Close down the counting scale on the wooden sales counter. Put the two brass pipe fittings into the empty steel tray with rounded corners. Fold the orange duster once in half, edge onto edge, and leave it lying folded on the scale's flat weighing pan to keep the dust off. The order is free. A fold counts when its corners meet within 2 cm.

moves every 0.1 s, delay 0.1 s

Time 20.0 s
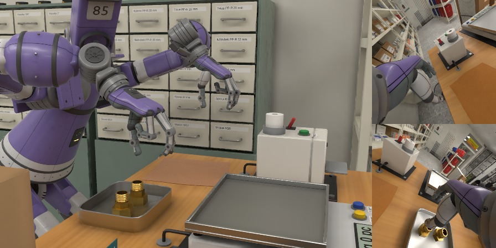C511 R488556459511599493589487456060t515509624i524584625m507584625r490540566e388503463 L523546528500600498406500534060t515491624i524416625m507416625r490460566e511512611

R530510542504487505500 L488532494
R528516540504487504500 L488532493499500501500
R524523537504488504500 L488533493
R520526532504489503500 L489531494e502514494
R514524525504491502500 L489528495e501510494
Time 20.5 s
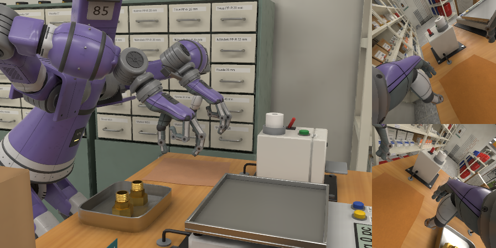C511 R500563478503600499597497474060t515509624i524584625m507584625r490540566e405494466 L518561525499600497406500534060t515491624i524416625m507416625r490460566e512519608

R509517516503494501500 L492521496
R505508508 L495512497
hold
R500500500 L500500500
hold
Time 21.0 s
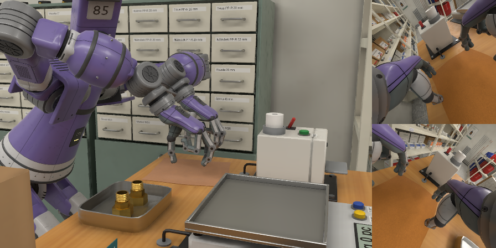C511 R504570486500600504599501483060t515509624i524584625m507584625r490540566e414494466 L514570523499600497406500534060t515491624i524416625m507416625r490460566e512522606

hold
hold
R496508498 L496508501
R492516498 L492516502
R490521499500499500500 L491521502
